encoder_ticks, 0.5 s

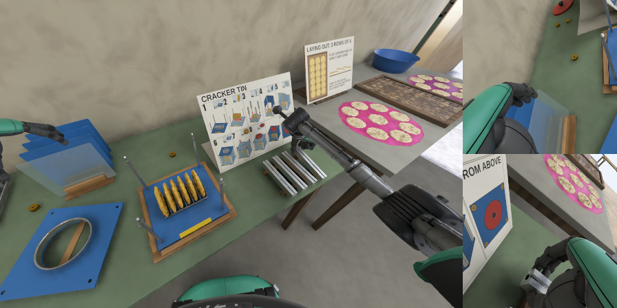R joints 43 37 -39 83 12 -95 89, 569 -348 47, 1 1 -100, 39 -92 0, 20, tips 15 30 124, 23 65 125, 6 64 125, -10 40 59, -21 40 54. L joints 68 95 -63 101 109 -56 -30, 457 442 223, 0 0 -100, -86 51 0, 96, tips 15 18 120, 21 -111 121, 4 -112 122, -12 -113 118, -28 -110 98. Torso joints 272. Base. Head -7 42. Camera 124 -10 544, 67 -9 -74, -12 -99 1
2540,2464,1601,2987,2185,965,3065,20,15,30,124,23,65,125,6,64,125,-10,40,59,-21,40,54,2820,3129,1331,3195,3293,1414,1708,96,15,18,120,21,-111,121,4,-112,122,-12,-113,118,-28,-110,98,272,0,0,2048,1969,2529

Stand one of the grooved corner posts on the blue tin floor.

2509,2551,1669,3156,2239,857,3041,5,16,38,122,23,62,124,6,61,123,-10,40,58,-21,41,52,2821,3129,1331,3196,3293,1414,1708,96,15,18,120,21,-111,121,4,-112,122,-12,-113,118,-28,-110,98,272,0,0,2048,1969,2527
